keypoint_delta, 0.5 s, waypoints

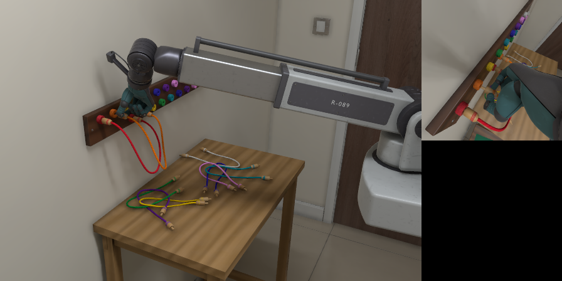R -247 470 1179, -50 85 -15, 31 33 89, 0, tips 18 35 106, 19 58 104, 7 32 70, -8 29 63, -17 31 56. Base. Camera 784, 0 42 91, 100 -1 0

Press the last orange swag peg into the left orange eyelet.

R494500503499498495501501503t501519486i504483487m500500500r500500499l501500500 B500500500
